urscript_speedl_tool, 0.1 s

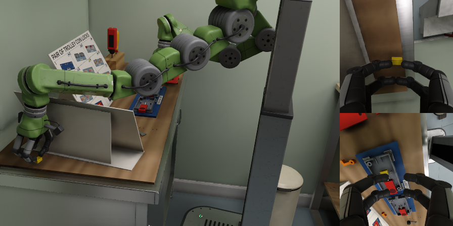R -12 547 1569, -7 99 -15, 93 1 -38, 28, tips 18 -22 130, 18 22 130, -18 22 130, -18 -22 130. L -373 587 934, -15 99 4, -31 -1 -95, 16, tips 18 16 131, 18 -16 131, -18 -8 127, -18 6 127. Base. Camera 621, 3 41 91, 100 -6 0

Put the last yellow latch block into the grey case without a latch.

speedl(in_tool([0.000, 0.000, 0.000, 0.00, 0.00, 0.00]), a=5) # right
rq_move(198) # right
set_thumb([0.000, 0.000, 0.000]) # right
set_index([0.000, 0.000, 0.000]) # right
set_middle([0.000, 0.000, 0.000]) # right
set_ring([0.000, 0.000, 0.000]) # right
speedl(in_tool([0.009, 0.002, -0.074, 0.05, 0.00, 0.60]), a=5) # left
rq_move(253) # left
set_thumb([0.000, 0.000, 0.000]) # left
set_index([0.000, 0.000, 0.000]) # left
set_middle([0.000, 0.000, 0.000]) # left
set_ring([0.000, 0.000, 0.000]) # left
set_base([0.000, 0.000, 0.00])
